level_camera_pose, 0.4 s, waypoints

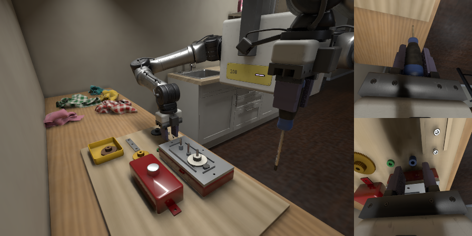R -42 358 656, 0 100 0, 82 0 57, 37. L 206 110 318, 0 100 0, 82 0 57, 29. Base. Camera 427, -1 40 92, 100 3 0
R490589414500600500582500557037 L551528329500600500582500557029 B500500500

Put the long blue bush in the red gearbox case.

R489600414500600500582500557037 L551527329500600500582500557000
